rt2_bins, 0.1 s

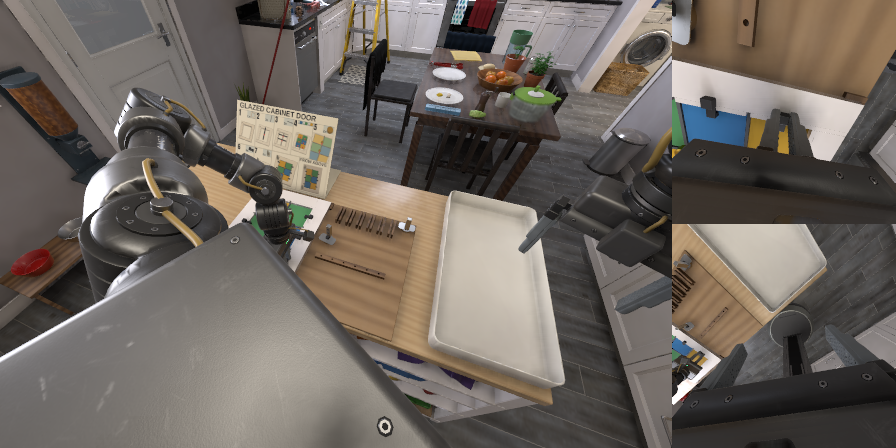R 456 -25 1305, 0 0 -100, 0 -100 0, 110. L 276 485 925, 1 0 -100, -88 -47 -1, 13. Base. Head 48 50. Camera 102 57 1612, 43 48 -77, 74 -67 0

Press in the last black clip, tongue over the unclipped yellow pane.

0 128 128 128 128 128 128 0 128 128 128 128 128 128 199 128 128 128 128 128
